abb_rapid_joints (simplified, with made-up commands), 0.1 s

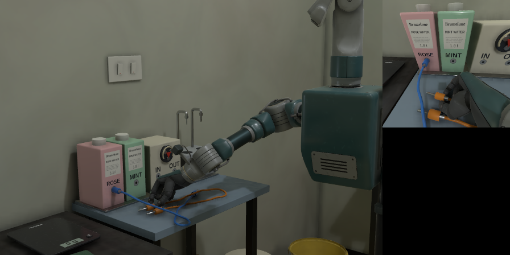R joints 80 27 -105 98 -155 50 -48, 605 77 12, 17 57 -80, 96 -29 -1, 7, tips 17 31 123, 16 63 124, 6 43 68, -10 40 60, -22 40 54. Torso joints 607. Base. Camera -348 1140 511, 59 -78 -18, -80 -60 -1
MoveAbsJ [79.6,26.6,-105.4,97.9,-155.3,50.4,-48.2], v10, fine, tool0;
g_MoveTo 7.0;
Set_thumb [17.0,31.1,123.2];
Set_index [16.1,62.9,123.8];
Set_middle [6.5,43.3,67.6];
Set_ring [-9.7,40.2,60.1];
Set_little [-21.6,39.8,54.0];
Set_torso [607.4];
Set_base [0.0,0.0,0.0];

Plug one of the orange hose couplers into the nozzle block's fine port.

MoveAbsJ [79.6,26.3,-105.4,97.6,-155.1,50.4,-48.3], v20, fine, tool0;
g_MoveTo 9.0;
Set_thumb [16.0,29.1,122.2];
Set_index [15.7,63.3,124.1];
Set_middle [6.4,43.3,67.7];
Set_ring [-9.7,40.2,60.2];
Set_little [-21.3,39.8,54.0];
Set_base [0.2,0.0,0.0];
